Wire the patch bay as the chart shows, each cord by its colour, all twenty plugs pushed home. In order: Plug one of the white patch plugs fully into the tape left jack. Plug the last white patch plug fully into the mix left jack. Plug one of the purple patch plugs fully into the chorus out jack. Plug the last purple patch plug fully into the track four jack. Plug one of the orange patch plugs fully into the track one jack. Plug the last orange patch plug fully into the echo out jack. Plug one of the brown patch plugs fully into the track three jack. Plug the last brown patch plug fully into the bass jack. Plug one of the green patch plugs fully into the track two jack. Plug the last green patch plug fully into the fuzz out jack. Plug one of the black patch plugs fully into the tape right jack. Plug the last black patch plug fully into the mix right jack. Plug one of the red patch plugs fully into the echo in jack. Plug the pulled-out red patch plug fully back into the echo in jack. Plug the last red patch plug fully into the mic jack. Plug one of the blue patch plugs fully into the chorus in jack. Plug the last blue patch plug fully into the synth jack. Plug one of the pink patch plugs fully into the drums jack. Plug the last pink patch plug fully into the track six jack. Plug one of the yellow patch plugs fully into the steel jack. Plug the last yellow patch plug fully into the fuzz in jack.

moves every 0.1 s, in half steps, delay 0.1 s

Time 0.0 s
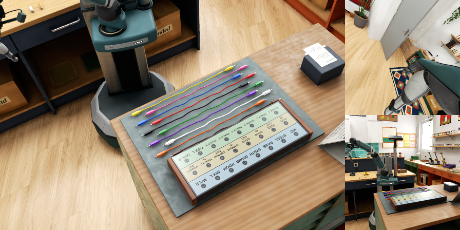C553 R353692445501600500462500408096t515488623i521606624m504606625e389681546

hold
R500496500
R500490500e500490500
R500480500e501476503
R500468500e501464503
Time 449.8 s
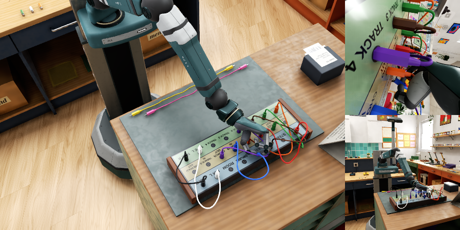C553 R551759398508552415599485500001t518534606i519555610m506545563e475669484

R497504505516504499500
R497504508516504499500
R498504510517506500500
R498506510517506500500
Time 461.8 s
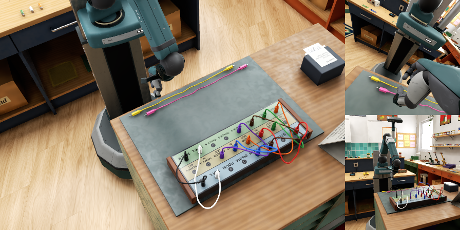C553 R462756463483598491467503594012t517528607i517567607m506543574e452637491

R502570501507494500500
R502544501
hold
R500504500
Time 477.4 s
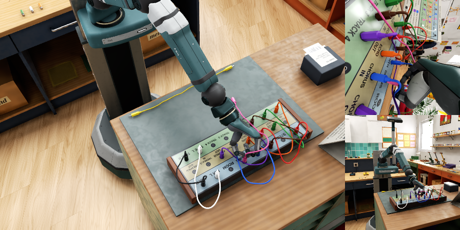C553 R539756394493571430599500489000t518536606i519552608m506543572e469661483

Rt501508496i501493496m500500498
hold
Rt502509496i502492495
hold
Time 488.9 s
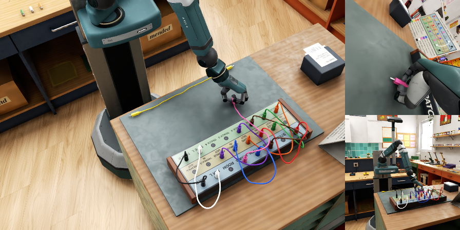C553 R538778466494597476597500475001t518534605i519557607m507543572e478648504

Rm500500497
Ri502490495m500500497
Rm500500497
hold
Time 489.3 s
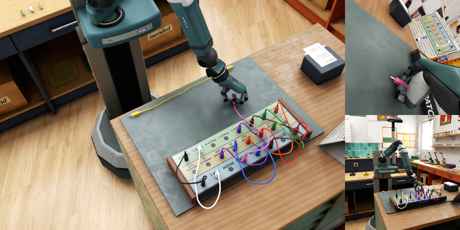C553 R538778466494597476597500475001t518534606i519557607m507544568e478648504

R500496500t501509496m500500497
R500488500
R500478500m500500497
R500470500
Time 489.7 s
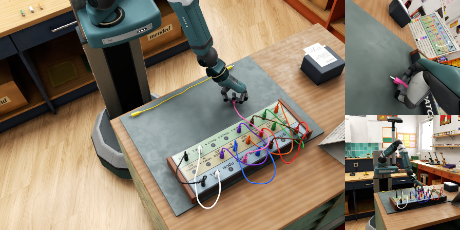C553 R538776466494597476597500475001t518534606i519556607m507544565e477646505

R498478499
Rm500501499
R500500500
hold
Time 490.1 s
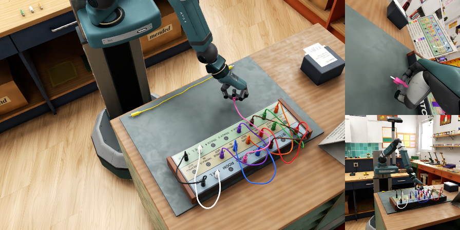C553 R538773466494597476597500475001t518534606i519556607m507544563e475644506

R500496500
R500468500497498500500
R499436502496494499500
R498406503491492499500
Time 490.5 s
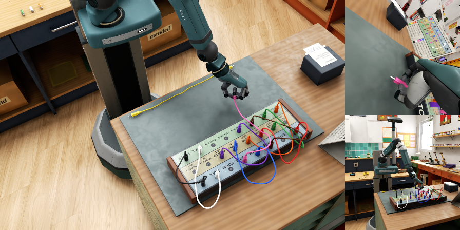C553 R538764466495596474597499478001t518534606i519556607m507545563e472640508

R493388500488490499500
R472384485481488499500
R446390472472486498500
R416418456464486499500
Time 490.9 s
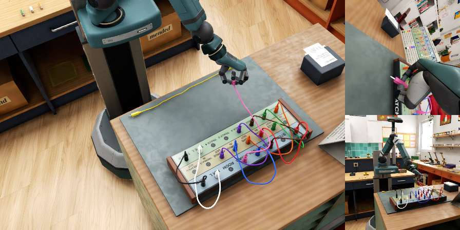C553 R531740462500591458599494488001t518534606i519556607m507545563e458626515

R396446443456488500500
R382474434453492504500
R380490427451496507500
R393502412450500509500
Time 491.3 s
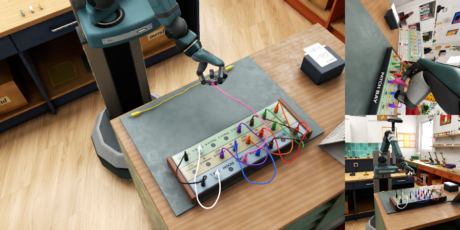C553 R511734450501575434600493495001t518534606i519556607m507545563e446620516

R416508397450502511500
R474520388463502511500
R529530383477500508500
R564542386487498505500
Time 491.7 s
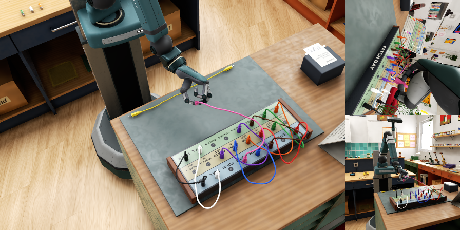C553 R505737428497555416600499496001t518534606i519556607m507545563e450627503

R571552396
R552566419497500500500
R529574442497502500500
R512568462
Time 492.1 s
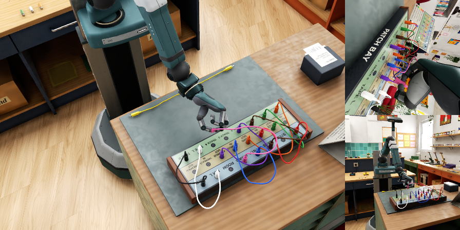C553 R515749410496552415600500496001t518534606i519556607m507545563e460643490

R505552476500502500500
R503530490
hold
hold
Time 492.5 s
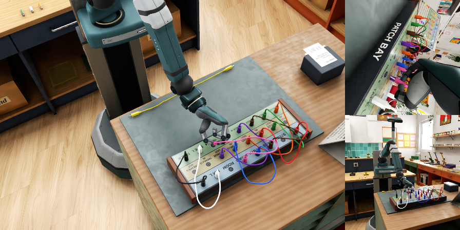C553 R516756407495552415600500495001t518534606i519556607m507545563e462649486

hold
R500508500498500499500
R500514500
R500516500
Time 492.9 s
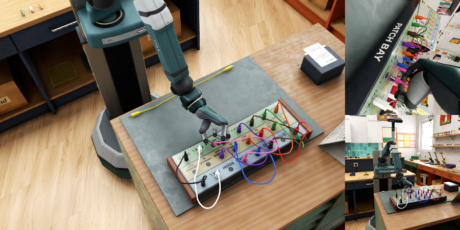C553 R516757407496551414600500495001t518534606i519556607m507545563e463650485

R500512500t500509496i502489494
R500508500
R500504500
R499504502
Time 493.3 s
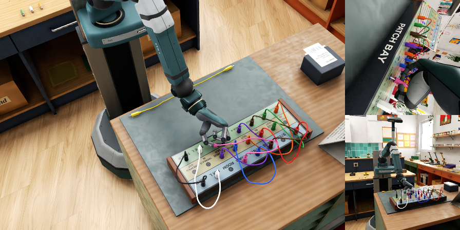C553 R516759407496551414600500495001t518534606i523555607m507545563e463651485

hold
hold
R498496503
R498488503
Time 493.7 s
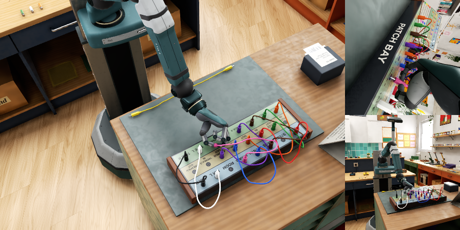C553 R516759407496551414600499495000t518534606i523555607m507545563e463651485

R499484502
R500486500
R500492500t503510495
hold
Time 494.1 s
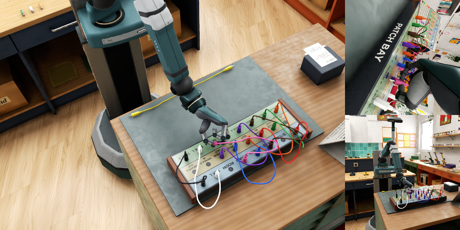C553 R516756407496551414600500495000t517534606i523555607m507545563e462649486

hold
hold
hold
R510506497
R518510495502498501500
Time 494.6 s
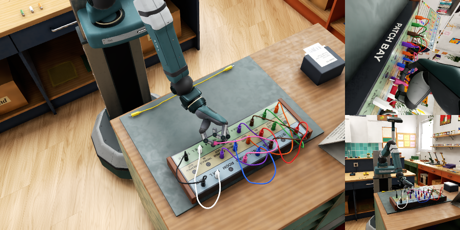C553 R516756407496551414600500495000t517534606i523555607m507545563e463650486

R515512496
R506510499t504510495
R500508500
R499506502
